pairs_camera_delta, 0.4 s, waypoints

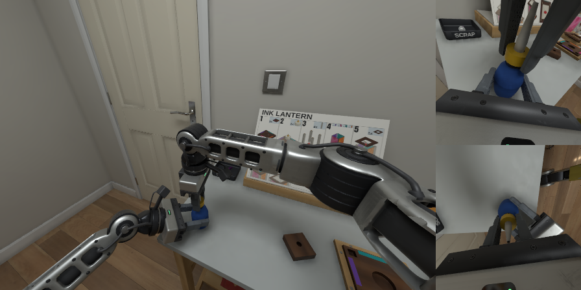R -57 170 437, 0 89 45, -23 44 -87, 31. L -54 223 465, 83 14 55, 45 41 -79, 53. Base. Camera 455, 0 -89 -46

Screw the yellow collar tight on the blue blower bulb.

R: position x=+0 y=+0 z=+0 rotation rx=+0.3 ry=+46.6 rz=+23.9 grip=-10 | L: position x=+0 y=+0 z=+0 rotation rx=+0.0 ry=-0.1 rz=+0.1 grip=-10 | base forward=+0 left=+0 turn_left=+0.0
